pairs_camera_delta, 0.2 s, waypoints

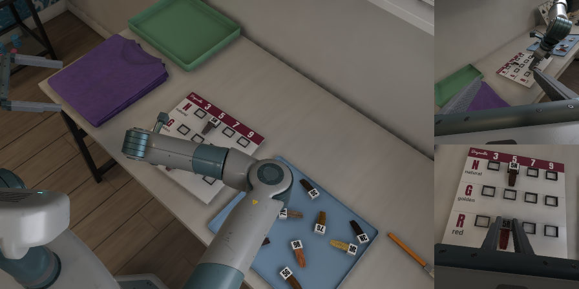R -116 28 1242, 31 11 94, 79 53 -32, 27. L -434 -161 1096, 92 4 40, 14 90 -41, 128. Base. Camera 1103, 2 -54 -84

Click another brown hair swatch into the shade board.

R: position x=+0 y=-2 z=-3 rotation rx=-0.1 ry=-0.3 rz=+0.1 grip=-26 | L: position x=+0 y=+0 z=-1 rotation rx=+0.1 ry=+0.0 rz=+0.0 | base forward=+0 left=+0 turn_left=+0.0
